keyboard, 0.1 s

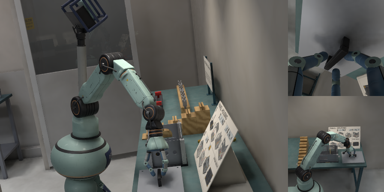R -27 708 1476, -2 91 -41, 100 1 -4, 38, tips 0 -27 147, 23 14 146, -23 13 146. Base. Camera 1636, -3 24 97, 99 13 0

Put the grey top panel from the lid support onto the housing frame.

> f1 s1
